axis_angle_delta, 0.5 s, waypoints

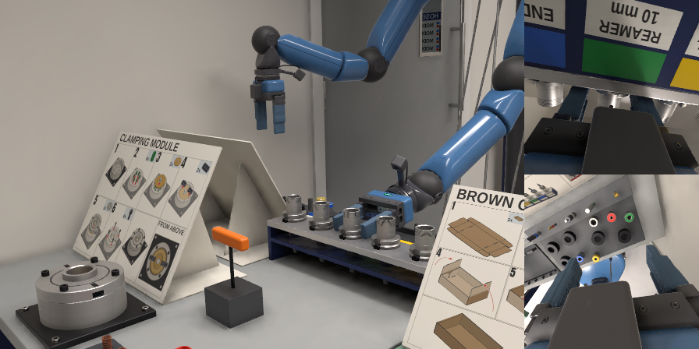R 591 -246 239, 0 0 -100, 0 -100 0, 94. L 667 246 106, 96 24 -14, -24 97 0, 59. Base. Camera 1239 1097 427, -41 -89 -21, -90 43 -5

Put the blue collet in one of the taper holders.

right position: 0.0 0.0 0.0
left position: -4.2 -1.9 1.1; rotation: -0.97 -0.15 0.21 6.2; gripper: 3.5
